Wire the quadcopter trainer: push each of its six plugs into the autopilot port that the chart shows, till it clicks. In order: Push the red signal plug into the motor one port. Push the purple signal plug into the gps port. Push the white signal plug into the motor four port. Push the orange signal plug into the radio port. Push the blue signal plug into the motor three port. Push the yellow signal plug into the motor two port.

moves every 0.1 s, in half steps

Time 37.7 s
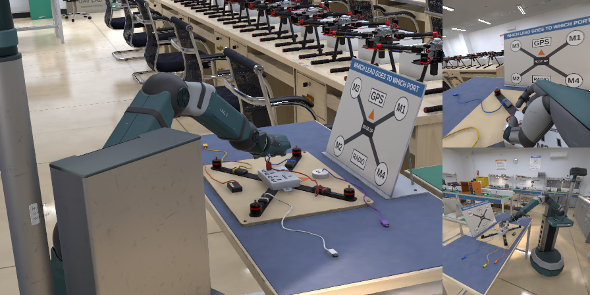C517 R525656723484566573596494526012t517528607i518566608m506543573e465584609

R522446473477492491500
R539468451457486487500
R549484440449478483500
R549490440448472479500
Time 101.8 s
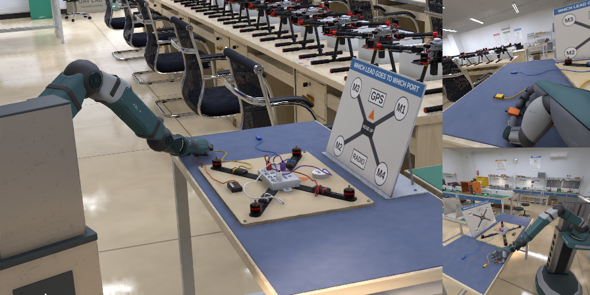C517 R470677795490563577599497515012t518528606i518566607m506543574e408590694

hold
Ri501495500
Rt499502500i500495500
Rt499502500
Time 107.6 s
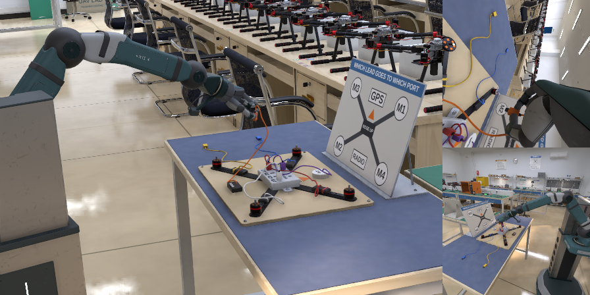C517 R519633739573565480528499596003t518533607i518557609m506546562e402568681

B554498455
B558497452
B562497449
R502500499 B566497447
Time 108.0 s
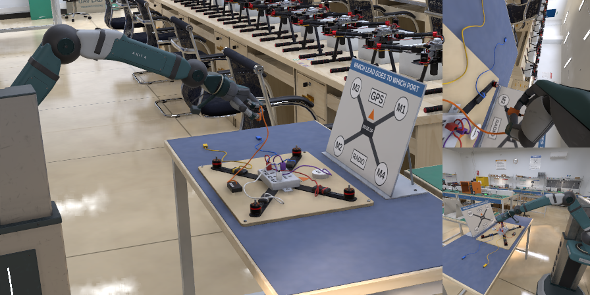C517 R522633738570565470540499592003t518533607i518557609m506546562e398568697

B568497446
B570496442
B572496441
B573496441
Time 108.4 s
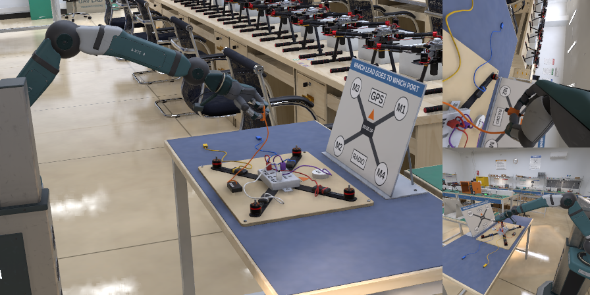C517 R524633736563565458556499583003t518533607i518557609m506546562e395568718

B573496441
B573496440
B573496441
B571496442
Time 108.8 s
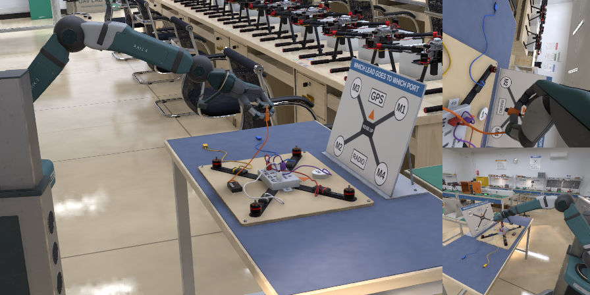C517 R527633735554565447570499571003t518533607i518557609m506546562e396568740

B570496443
B567496446
B564496449
B561497452
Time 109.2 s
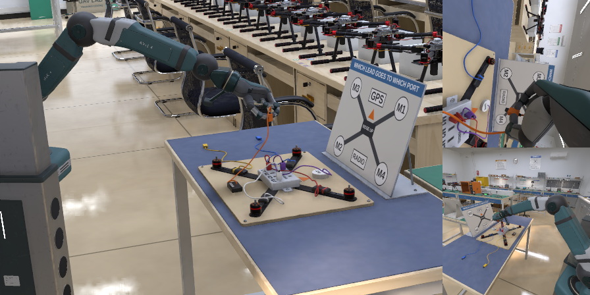C517 R529633733545565438581499558003t518533607i518557609m506546562e401568760

B557497455
B552497457
B547497462
B543498468
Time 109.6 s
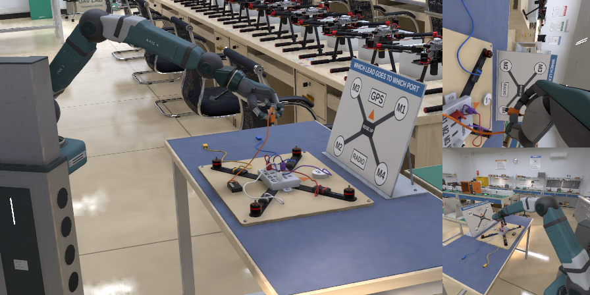C517 R530633731536565433589499547003t518533607i518557609m506546562e407568775

B537498472
B531498476
R499500498 B525499481
R500500503 B519499488
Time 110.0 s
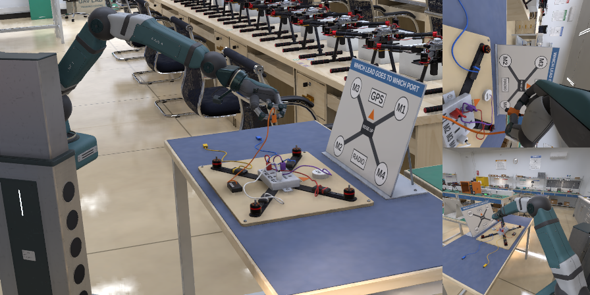C517 R531634730530565430592499539003t518533607i518557609m506546562e412568784

B512499492
B506499496
hold
hold
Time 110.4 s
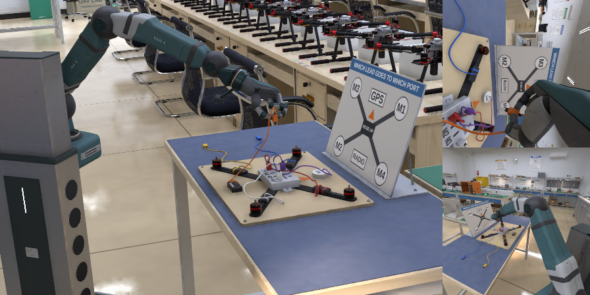C517 R531634731530565430592499538003t518533607i518557609m506546562e413568786

hold
R496526495 B500500500
R494552487497502500500
R495566470
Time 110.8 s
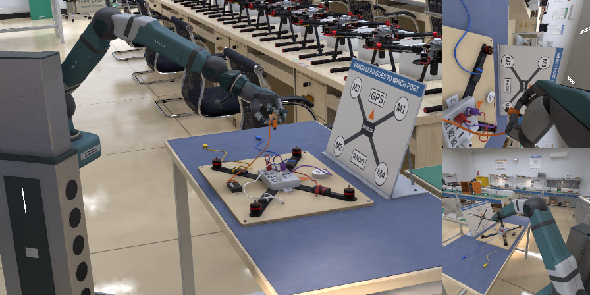C517 R531639730530565430592499538003t518533607i518557609m506546562e414569785

R501564452496504498500
R515548435494506500500
R529532426496506501500
R533530427496506501500t501510495m500499501
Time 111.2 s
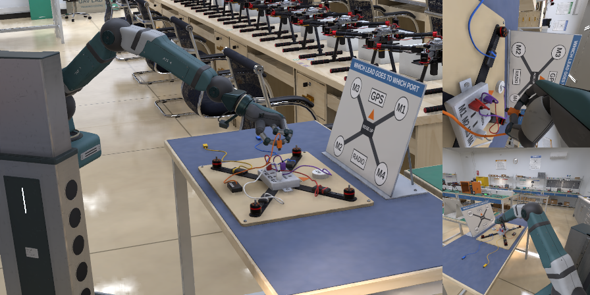C517 R534650717527562427594501534003t518533607i518557609m506546562e421578779

R530538437496504501500t501512494i502489494
R522542458t501513493i503487492
R512542477t501515492i503486491
R503524492t501514492
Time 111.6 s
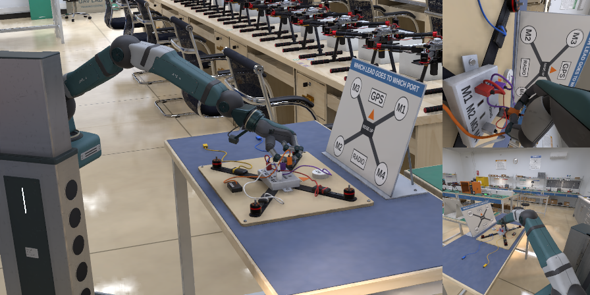C517 R538658707524561425595502532003t518533607i518557609m506545563e427589773

Rt501510494i502490494m500501499
Rt501509495i502491495
hold
R500502500500500500500
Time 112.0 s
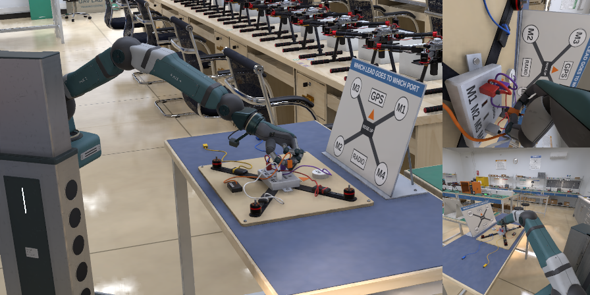C517 R538659707524561425595502532003t518533607i519557609m506546562e427589773

R495508494
R489514491497502500500
R492516494
R499516498500500500500
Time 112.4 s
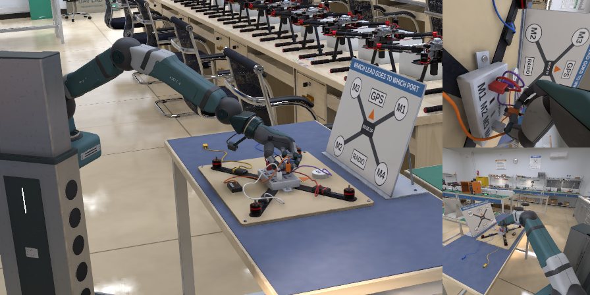C517 R537662705524560424595502532003t518533607i520557609m506546562e427590772

R506510508
R512504514500498500500
R510500512
hold
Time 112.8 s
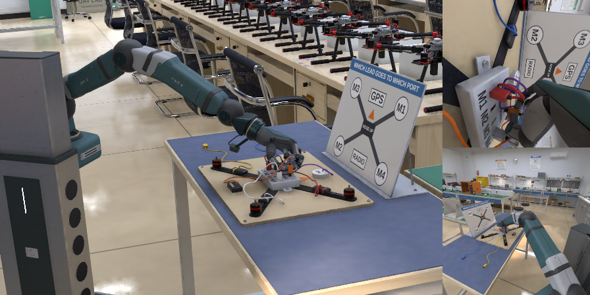C517 R539663707525561424594502533003t518533607i520557609m506546562e428591773

R500500500
R496500495
hold
R499502498
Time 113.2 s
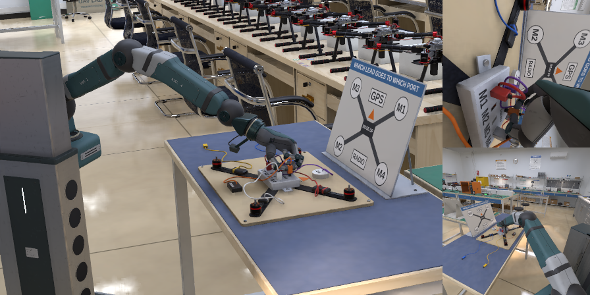C517 R538663707525560424594502533003t518533607i520557609m506546562e428591772

R500506500
R498508501
hold
Rt501511495i501489493m500499501
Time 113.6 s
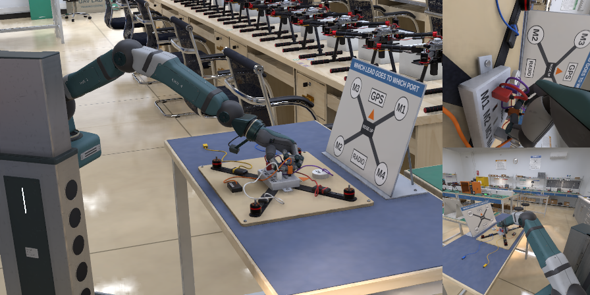C517 R538664707525560424594502533003t518534606i520558609m506546562e428591772

Rt501512494i501487492
Rt502514493i502485491
R499506498t502516492i502484490
Rt502517490i499483488
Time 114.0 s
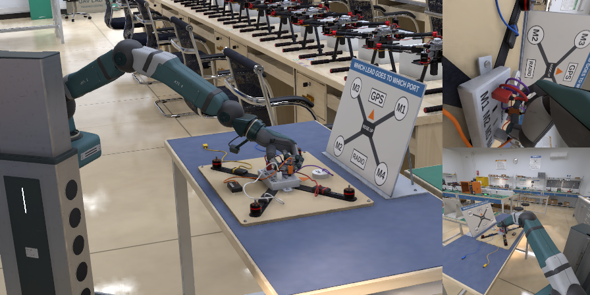C517 R538664707525560424594502533002t517534606i520558609m506545563e428591772

Rt503518490i502481487
hold
hold
R500500500503504495500
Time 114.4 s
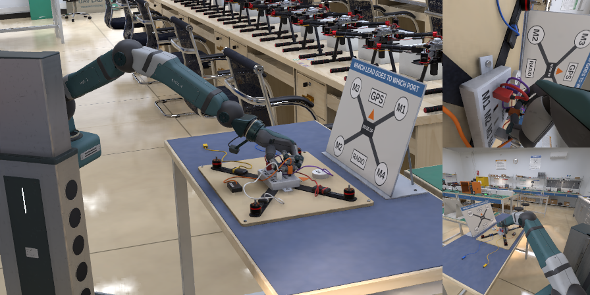C517 R538664707525560424594502533002t517534606i519558609m506545563e428591772

R500496500508508488500
R503494503508506488500
R505498506t503516491i503483489
R506500510t502512494i502487492m500501499
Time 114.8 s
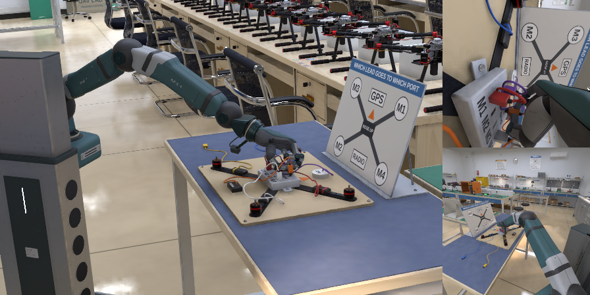C517 R539663708526562426595494529003t517534607i519558609m506545563e428590773

R507500515500498500500t502509496i502490494
R506500510
hold
R496500493t501509496m500499501
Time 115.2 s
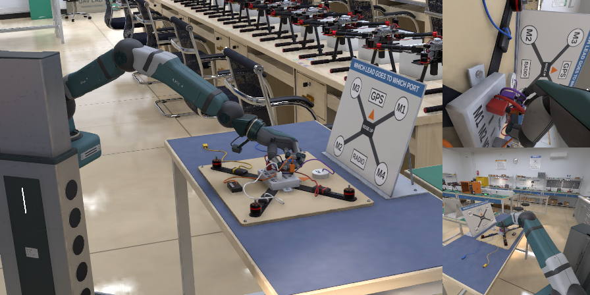C517 R540663709527562426595494530003t518534607i521558609m506546562e428591773

R490500485500502500500
R490500485500502500500
hold
hold
